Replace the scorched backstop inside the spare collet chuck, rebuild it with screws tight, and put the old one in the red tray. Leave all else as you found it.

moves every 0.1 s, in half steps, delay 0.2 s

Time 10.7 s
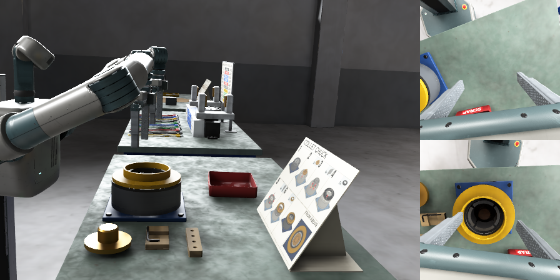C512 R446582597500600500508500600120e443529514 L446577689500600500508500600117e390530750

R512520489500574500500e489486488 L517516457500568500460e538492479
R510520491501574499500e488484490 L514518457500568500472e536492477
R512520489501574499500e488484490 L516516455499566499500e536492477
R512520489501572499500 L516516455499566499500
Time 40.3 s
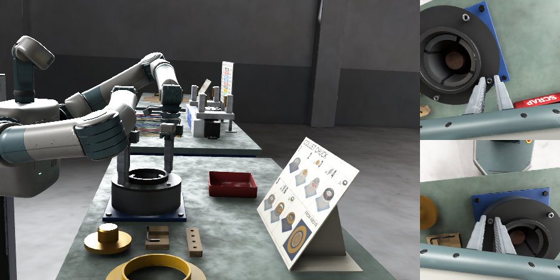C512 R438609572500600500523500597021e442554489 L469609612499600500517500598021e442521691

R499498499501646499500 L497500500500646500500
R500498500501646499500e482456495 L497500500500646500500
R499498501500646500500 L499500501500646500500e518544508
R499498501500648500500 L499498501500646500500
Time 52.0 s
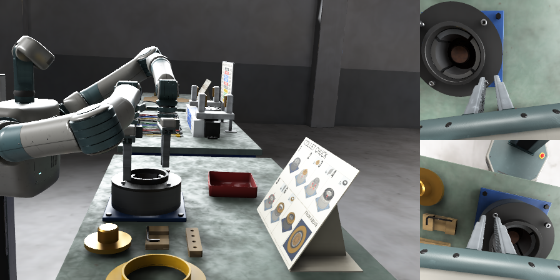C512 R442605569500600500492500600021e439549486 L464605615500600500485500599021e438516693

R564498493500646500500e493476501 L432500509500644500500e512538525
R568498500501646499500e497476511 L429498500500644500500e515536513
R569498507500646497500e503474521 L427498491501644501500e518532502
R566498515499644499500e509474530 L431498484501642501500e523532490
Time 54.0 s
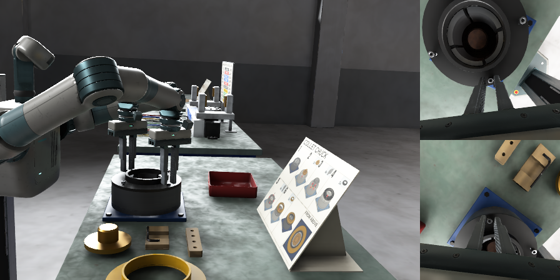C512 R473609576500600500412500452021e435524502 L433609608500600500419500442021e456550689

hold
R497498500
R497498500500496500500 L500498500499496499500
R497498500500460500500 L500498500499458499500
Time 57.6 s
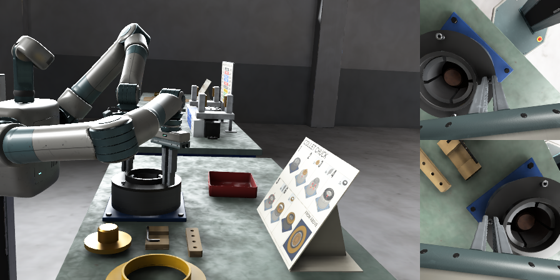C512 R473610576499600500421500562012e447558498 L433610608500600500414500552011e423495678

R499496501500634500500e486452494 L499500501500632500500
R496498501501644499500 L499500501500644500500
R497498500501646499500 L499500501500648500500e555570533
R497498500500648500500 L497498503500648500500
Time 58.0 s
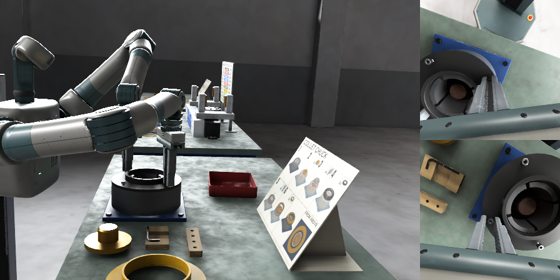C512 R473610576500600500465500594020e445552497 L433610608500600500453500588011e428500681

R499498501500648500500e492472500 L499500501500648500500
R499498501500646500500 L499498501500646500500
R497498500500640500500 L500500500500640500500e539560516
R497498500500634500500 L497500500500634500500
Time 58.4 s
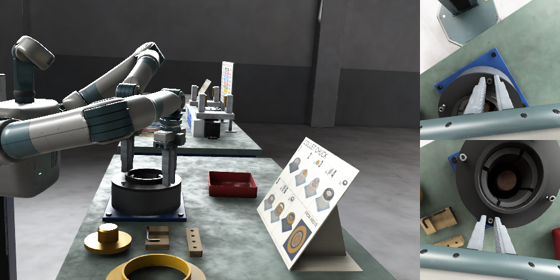C512 R473610576500600500549500587020e444547497 L433610608500600500538500593021e437511687

R497498500501636499500 L497498500500634500500
R497498500501640499500 L497498500500640500500e532556508
R497498500501644499500 L499498501500644500500
R499496499500646500500 L500500500500646500500
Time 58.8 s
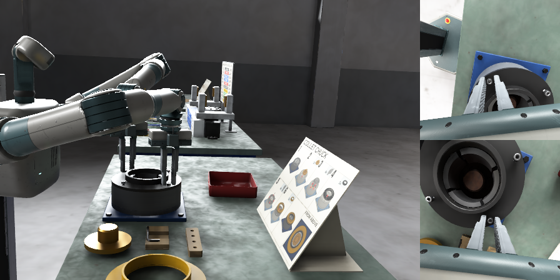C512 R473610576500600500597500524020e442542497 L433609608500600500593500536021e443521689

R497498500500646500500 L497500500500646500500e527556502
R499498501500648500500 L499500499500646500500
R499498501500648500500 L497498500500646500500
R497498500500648500500 L497498500500648500500e524554500
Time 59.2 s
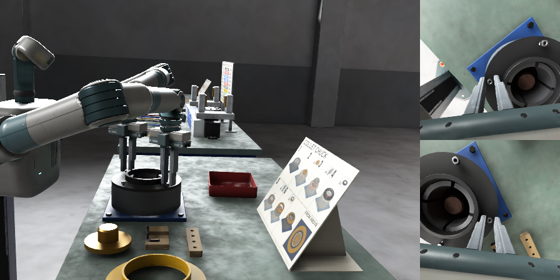C512 R473609576500600500581500442020e440537498 L433610608500600500588500453021e448531690

R499498499500646500500 L499500501499648499500
R497498500499646499500 L499500501499648499500
R497498500499646499500e485456519 L497500500500646500500e519552497
R499498501499648499500 L497498500500646500500
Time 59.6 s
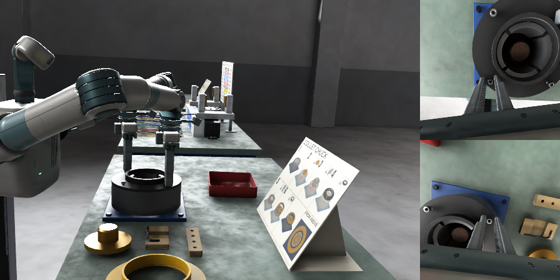C512 R473610576500600500508500400020e438531500 L433610608500600500520500402021e452539690

R497498500500648500500 L499498499500646500500
R497498500501646499500 L499498499500646500500e516548494
R499498499500612500500 L499500499500612500500
R499496499500564500480 L497500500500564500479
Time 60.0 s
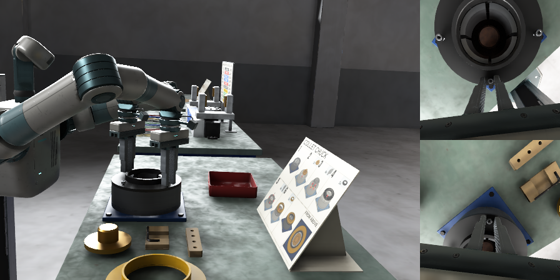C512 R473610576500600500428500430020e435523503 L433609608500600500438500421021e455548689

R499496501500490500500 L497498500500490500500
R497498500500422500500e513526491 L500498503501422499500
R497498500500374500500 L500498503500376500500
R496498498500354500500 L500498503501354499500
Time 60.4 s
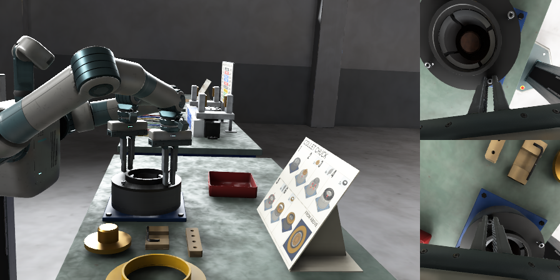C512 R473609576500600500411500454012e433519505 L433610608500600500418500443011e457552688

R496498498500348500500 L500498503501348499500e481448509
R494498500500346500500 L500498503501346499500
R496498498500346500500e519548485 L500498503501346499500
R496498498499346501500 L500498503501344499500
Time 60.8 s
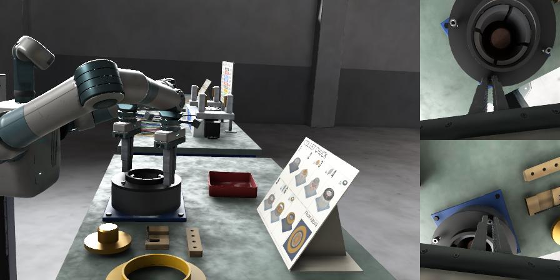C512 R473609576501600500474500403012e436526501 L433610608499600499486499401011e454545690

R497498497499350501500 L500498503501346499500e477446502
R497498497499352501500 L501498504503350500500
R497498497500352500500 L500498503503352500500e476444498
R497498497500354500500 L500498503503352500500
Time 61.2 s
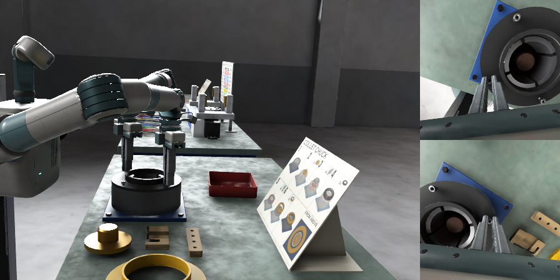C512 R473609577500600500559500419011e439533499 L433609608500600499569499427011e451536690

R497498497500354500500e512536495 L500498503503352500500
R497498497499354501500 L498498504503352500500e470444495
R497498497499354501500 L498498504503354500500
R497498497500354500500 L498498504501354499500
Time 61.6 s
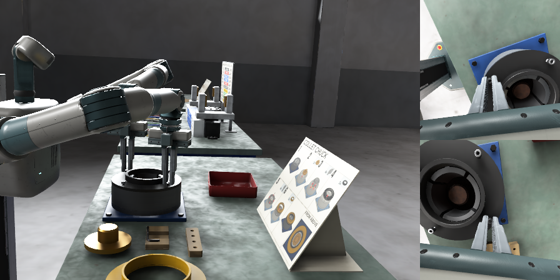C512 R473609577500600501600500492011e442540497 L433609608500600499600501504011e447527690

R497498497500354500500 L498498504503354500500e465442486
R497498497500354500500 L498498504503352500500
R497498497499354499500e510528502 L498498504503352500500
R497498497499354499500 L498498504501352499500
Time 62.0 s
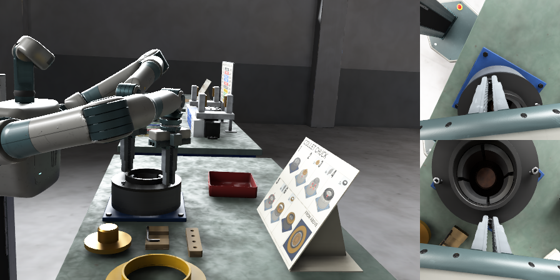C512 R473609577500600501571500570011e443546497 L433609608500600499563501578011e441518689

R497498497499354499500 L498498504501352499500e454438474
R497498497497354500500 L498498504501354499500
R497498497499354501500e510528505 L498498504501354501500e448436464
R497498497499354501500 L497498503501354501500
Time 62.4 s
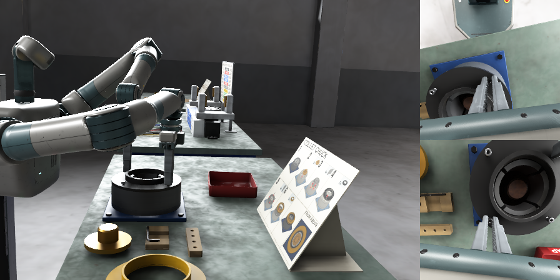C512 R473609576500600501494499600011e445550497 L433609608500600499482501598011e434507685

R497498497500360500500 L499498501503358500500
R497498497499398499500 L500498503501394499500
R497498497499444499500 L500498503501440499500
hold
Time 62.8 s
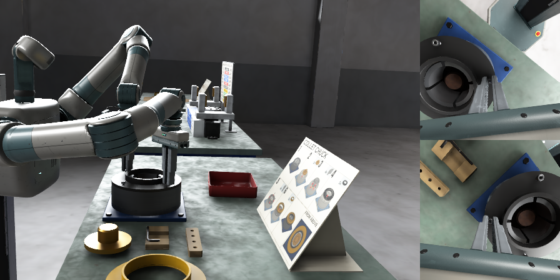C512 R473609576500600500422499563011e446555497 L433609608499600499415500553011e425496679

hold
hold
R497498497499498501500
hold
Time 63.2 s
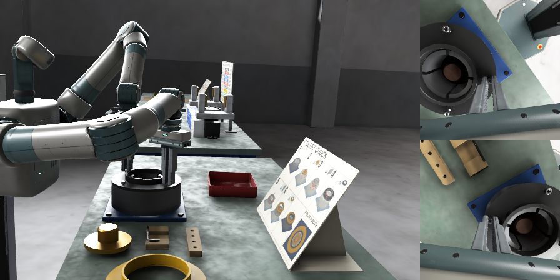C512 R473609576500600500414500550011e446556497 L433609608499600499408500539011e422493677

hold
hold
R497498497500548500510e497488500 L499498501501548499510e521522514
R497498497500596500500 L499498501501596499500
R499498499500634500500 L499500501500632500500e556562540
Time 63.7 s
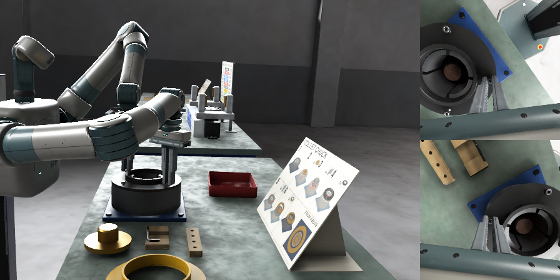C512 R473609576500600500414500551011e446557497 L433609608499600500408500540015e422493677

R499500501500644500500 L500500503500642500500
R499498501500646500500 L499500501500646500500
R497498500500646500500e494474503 L497498500500646500500e554568529
R497496500500648500500 L497498500500646500500
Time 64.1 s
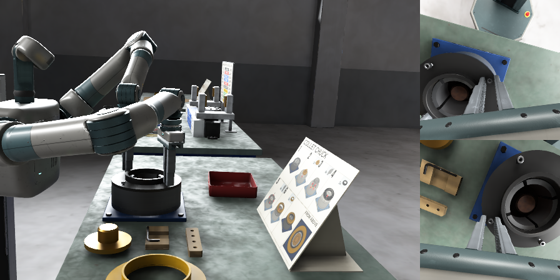C512 R473609576500600500472500596021e445553497 L433609608500600500460500591021e429501682

R497498500500648500500 L500498500500646500500e544564522
R499498501500648500500 L499500501500648500500
R499498501500646500500e491470502 L500500500500648500500e539562513
R497498500501646499500 L497500500500648500500
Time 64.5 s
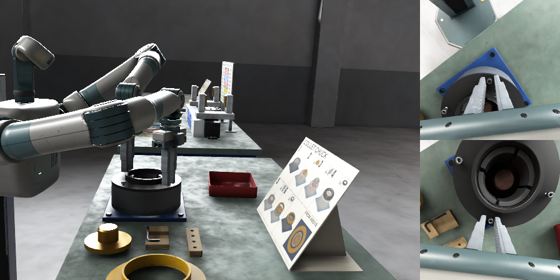C512 R473609576500600500555500583021e444548497 L433609608500600500544500590021e438513687

R497498500501648499500 L497498500500646500500
R497498500501648499500e489468502 L497498500500646500500e531558507
R499498499500648500500 L500500500500646500500
R499498501500646500500 L499500501500646500500
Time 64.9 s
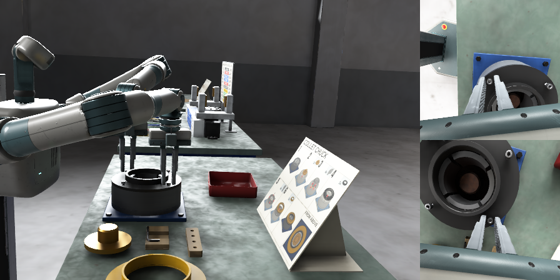C512 R473609576500600500599500511021e442543497 L433609608500600500597500524021e444523690

R499498501500646500500e490466507 L497500500500648500500e527556502
R497498500501646499500 L497498500500648500500
R499498499501648499500 L497498500500648500500
R497498500500648500500e487460512 L499498499499646499500e523554498
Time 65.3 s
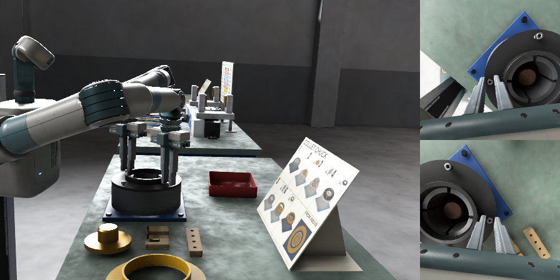C512 R473609576500600500573500431021e440537498 L433609608500600500581500441021e449533690

R497498500500648500500 L499500499499646499500
R499496501500646500500 L499500501499646499500
R497498500499646499500 L496500501500648500500e517552495
R499498499500648500500 L497498500500648500500
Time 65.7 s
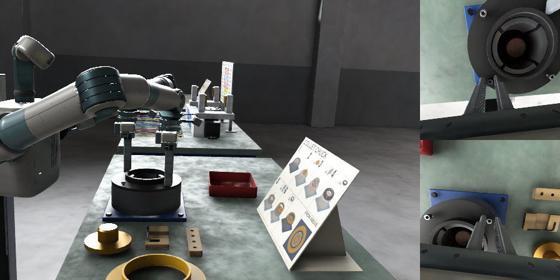C512 R473609576500600500494500400021e438530500 L433609608500600500507500400021e453541690

R499498499500640500500e483456523 L499498499500640500500
R497496500500600500500 L499498499500598500500
R499498501500544500479 L497500500500544500479
R497498500500468500500 L499500501501468499500
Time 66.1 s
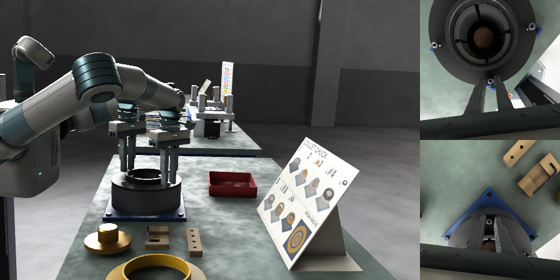C512 R473609576500600500421500438021e435522503 L433609608500600500430500429021e456550689

R500498500500406500500 L500500503501406499500e488468508
R496498498500368500500 L500500503501366499500
R496498498500352500500 L500500503501352499500
R496498498500348500500e520548484 L500500503501348499500e481450509
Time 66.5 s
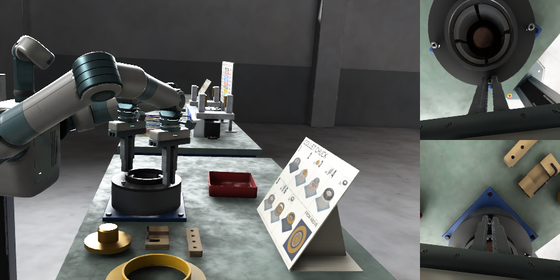C512 R473609576500600500435500424011e435522503 L433609608500600499445499417011e456550689

R496498498500346500500 L500500503501348499500
R496498498500348500500 L500500503501346499500
R496498498500348500500 L500500503501346499500e479446503
R496498498499348501500 L500500503501346499500
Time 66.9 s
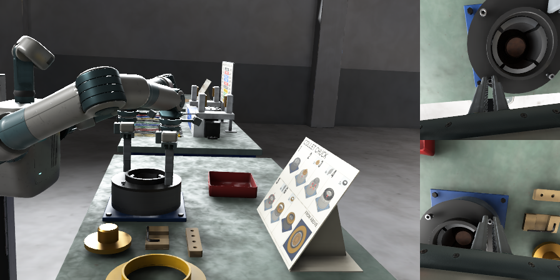C512 R473609577500600500517500401011e438530500 L433609608500600499529499404011e453541690

R497498497499346501500e516540494 L500500503503348500500e475444499
R497498497499348501500 L500500503501350501500
R497498497500352500500 L500500503500352500500
R497498497500354500500 L498500504501352499500e472446496
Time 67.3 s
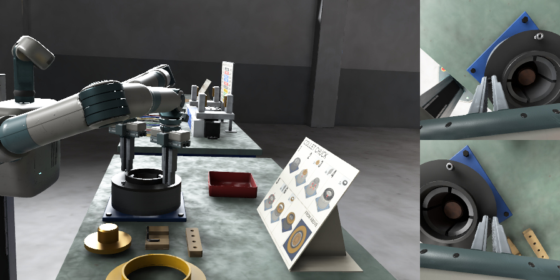C512 R473609577500600500587500451011e441537498 L433609608500600500593500462011e449532690

R497498497500354500500 L498500504503354500500
R497498497500354500500e510532499 L498500504503354500500e466440490
R497498497499356499500 L498500504503354500500
R497498497499356499500 L498500504501354499500
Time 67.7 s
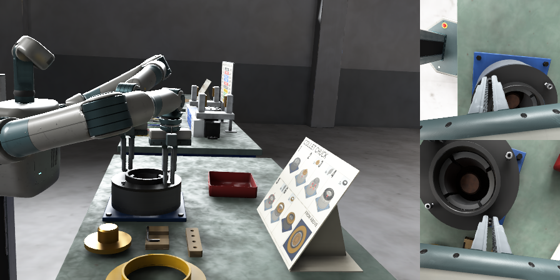C512 R473609577500600501594500534011e443543497 L433609608500600500589500545011e444523690

R497498497499354499500 L498500504501354499500e462440483
R497498497499354501500 L498500504500354500500
R497498497499356501500 L498500504501354501500e456436476
R497498497497356500500 L498500504501354501500
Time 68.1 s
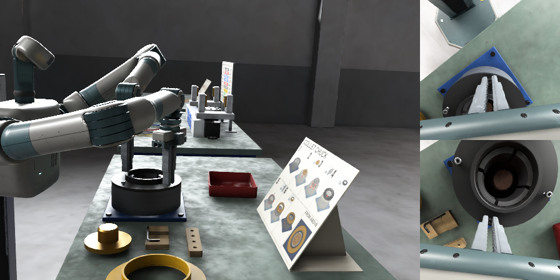C512 R473609577500600501536499593011e444548497 L433609608500600500525501597011e438513688

R499498499499356499500e508524506 L498500504503354500500
R499498499499356499500 L498500504503352500500
R499498499500356500500 L497500503501352499500e442434452
R499498499500374500500 L500500503501370499500
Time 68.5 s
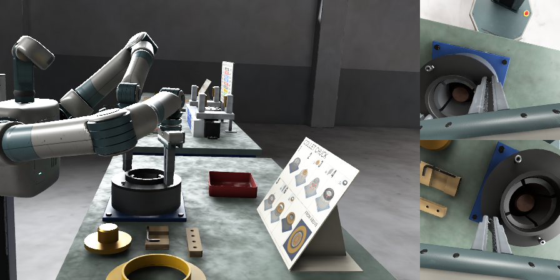C512 R473609576500600500454500589011e446553497 L433609608499600499444500583011e430502683

R499498499500418500500 L500500503501416499500
L500500503501458499500
hold
R497498500499498499500
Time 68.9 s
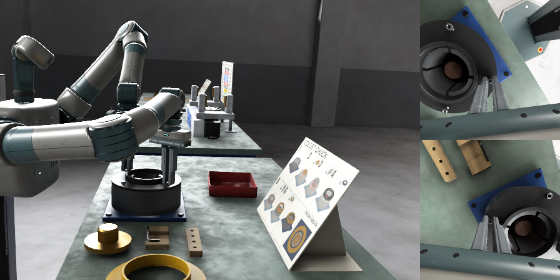C512 R473609576500600500409500542011e447557497 L433609608500600499405500531011e422493677

hold
hold
R497498500500548500510 L500500503501548499510e522522515
R497498500500598500500e496484498 L499500501501596499500
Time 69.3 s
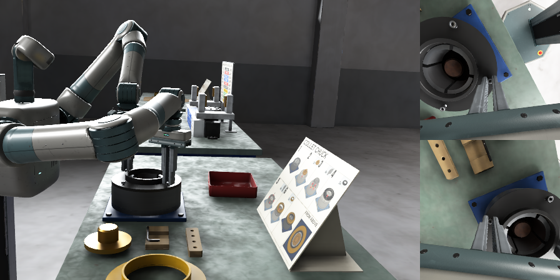C512 R473609576500600500408500539011e447557497 L433609608500600499404500528011e421492676

R499498499500634500500 L499498501500632500500
R499498501500644500500 L499498501500644500500e561568542
R497498500500646500500e493474498 L499498501500646500500
R499498501500648500500 L499500501500646500500
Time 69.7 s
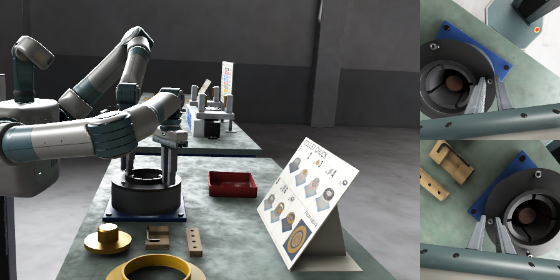C512 R473609576500600500442500581021e446555497 L433609608500600500432500573021e426497680

R497498500500648500500 L497498500500646500500e551568526
R499498501501648501500 L499500501500646500500
R497498500500648500500e492472500 L500500500500648500500
R499498499500648500500 L500500500500648500500e540564514
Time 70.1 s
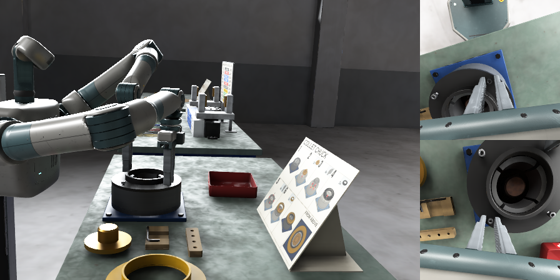C512 R473609576500600500525500597021e445550497 L433609608500600500512500599021e435509686

R497498500500646500500 L497498500500646500500
R497498500501646499500 L497498500500646500500
R497498500501646499500e490468504 L497498500500646500500e534558507
R499498501501648499500 L500500500500648500500
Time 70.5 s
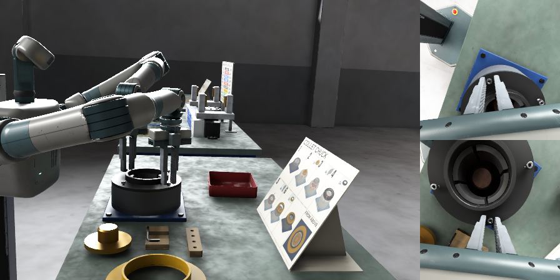C512 R473609576500600500590500543021e443545497 L433609608500600500584500554021e442519689

R497498500500648500500 L497500500500648500500
R497498500500648500500e488466508 L497500500500646500500e527556502
R499498499500646500500 L497498500499646499500
R499496499500646500500 L500498500499646499500
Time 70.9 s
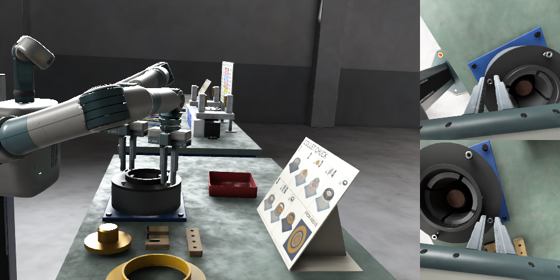C512 R473609576500600500591500458021e441539497 L433609608499600500595501470021e448530690

R499496501500646500500 L497498500499648499500e521552497
R499498501500648500500 L497500500500648500500
R499498501499648499500e485456516 L497500500500648500500
R497498500499648499500 L497500500500646500500
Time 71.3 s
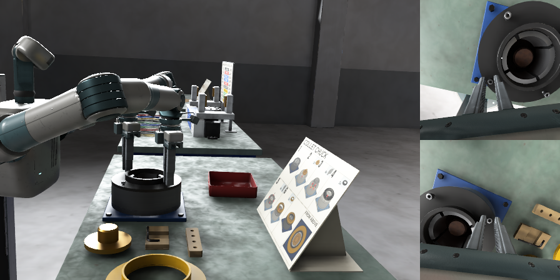C512 R473609576500600500527500404021e439533499 L433609608500600500539500408021e452539691

R497498500499646499500 L500500500500646500500e517550492
R499498499500640500500 L499498501499638499500
R499498499500598500500 L499498499499598499500
R499498499500544500479 L497498500500544500479
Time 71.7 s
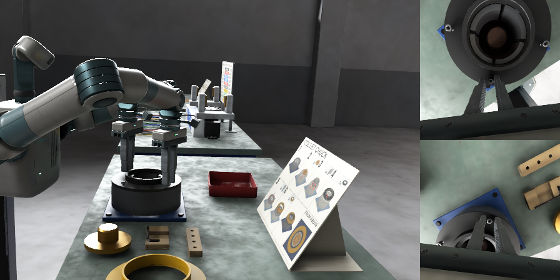C512 R473609576500600500444500417021e436525502 L433609608500600500455500411021e455547689

R497498500500470500500 L497500500501470499500
R497498500500410500500e512528489 L497500500501410499500
R496498498500370500500 L500498503501370499500
R496498498500354500500 L500498503500356500500e481450509
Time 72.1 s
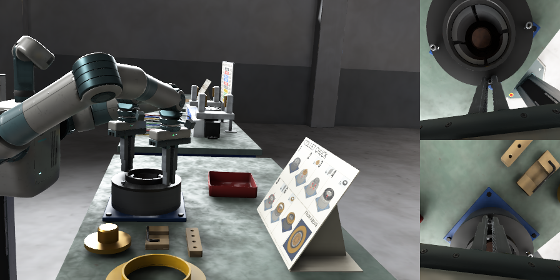C512 R473609576500600500429500430011e435522503 L433609608500600499439499421011e456551689

R496498498500350500500 L500498503500352500500
R496498498500350500500 L500498503501350499500
R494498497499350501500e517544489 L500498503503350500500e479448503
R494498497499352501500 L500498503503350500500
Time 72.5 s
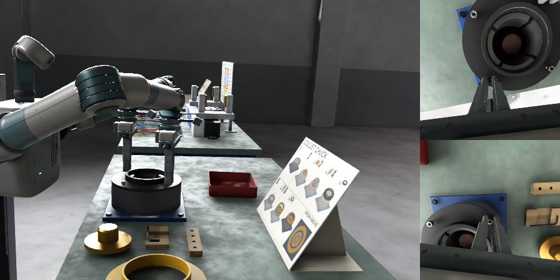C512 R473609577501600500504500400011e438529500 L433609608500600499516499401011e453543690

R494498497499352501500 L500498503501350499500
R494498497499350501500 L500500503501350499500e475446499
R496498496499350501500 L500500503503350500500
R496498496499350501500e513536496 L500500503503350500500
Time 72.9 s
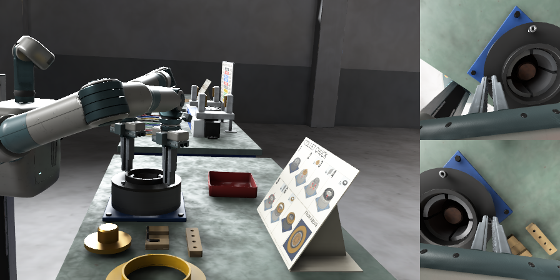C512 R473609577501600500579500438011e440536498 L433609608500600499586500449011e450534690

R496498496499350501500 L498498504503350500500
R496498496499350501500 L498498504501350499500e468442492
R496498496499352501500 L498498504501350499500
R497498497500352500500e510534499 L498498504503350500500e462438486
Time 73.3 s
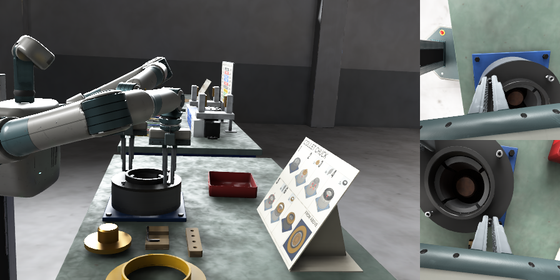C512 R473609577500600501598500521011e442542497 L433609608500600500594500533011e445525690

R499498496499350499500 L498498504503350500500
R499498496499350499500 L498498504501350501500
R499498496499350499500 L498498504501350499500e456438478
R499498496497352500500 L497498503501350499500
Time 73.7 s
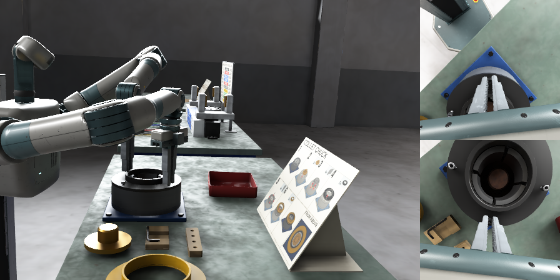C512 R473609577500600501546499589011e444548497 L433609608500600500535500594011e439514688

R497498497499352499500e508526503 L497498503503350500500e448432467
R499498499499352499500 L497498503501350501500
R499498499499352499500 L497498503500350500500
R499498499500360500500 L499498501501358499500e444436454
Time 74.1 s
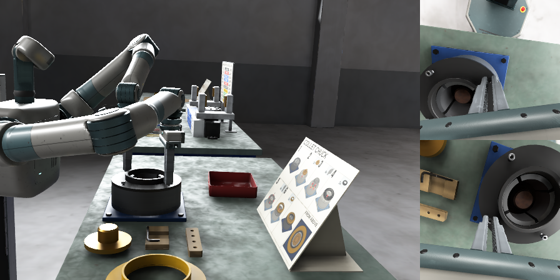C512 R473609576500600500462499592011e445553497 L433609608500600500451500587011e431504684

R499498499500400500500 L499498501501398499500
L499498501501444499500
hold
hold
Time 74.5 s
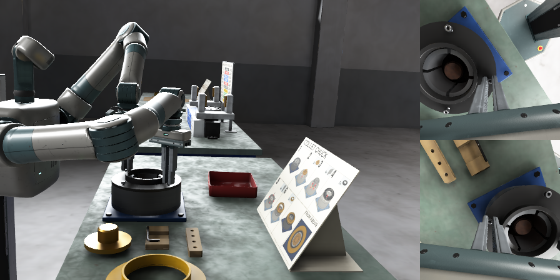C512 R473609576500600500410500543011e446557497 L433609608500600500405500532011e422493677

hold
hold
R497498500499548499510e499490501 L499500501500548500510
R497498500499596499500 L499500501500596500500
R497498500499634501500e494474500 L499500501500634500500e561564542
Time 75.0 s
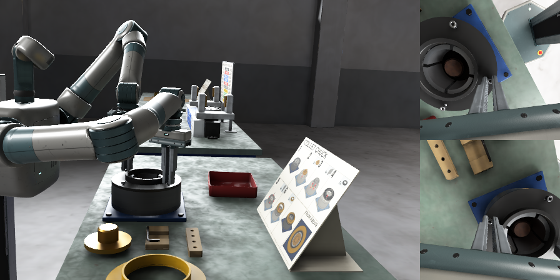C512 R473609576500600500408500540011e447557497 L433609608500600500404500528011e421492676

R499498501500644500500 L500498503500644500500
R497498500500646500500 L499498501500646500500
R497498500500646500500 L497498500500646500500e554568529
R497498500500648500500 L499500501500646500500
